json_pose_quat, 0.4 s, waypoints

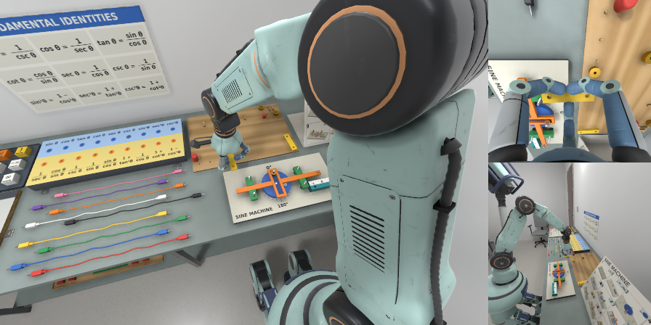R 416 158 83, 1 1 -100, 87 -49 1, 16, tips 0 -14 131, 7 0 132, -24 12 132. Base. Camera 45 194 635, 53 -13 -84, -24 -97 0
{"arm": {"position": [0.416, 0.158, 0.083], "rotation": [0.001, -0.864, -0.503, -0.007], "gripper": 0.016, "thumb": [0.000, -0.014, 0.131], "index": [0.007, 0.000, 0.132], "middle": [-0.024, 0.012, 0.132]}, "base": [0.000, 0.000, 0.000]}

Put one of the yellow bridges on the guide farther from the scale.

{"arm": {"position": [0.342, 0.119, 0.087], "rotation": [-0.003, -0.880, -0.474, -0.003], "gripper": 0.001, "thumb": [0.000, -0.013, 0.131], "index": [0.001, 0.003, 0.130], "middle": [-0.016, 0.009, 0.128]}}
